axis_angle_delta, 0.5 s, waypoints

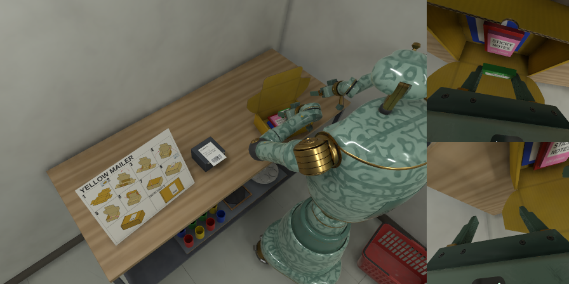R 468 -215 985, 71 -2 -71, 2 100 0, 90. L 464 -23 924, 71 -3 -70, 3 100 -1, 63. Base. Camera -287 770 2057, 53 -28 -80, -45 -89 1

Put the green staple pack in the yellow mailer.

right position: 0.0 0.0 0.0
left position: 1.4 -0.2 -5.7; rotation: 0.00 0.11 -0.99 0.5; gripper: 6.1
base: 0.0 0.0 0.0
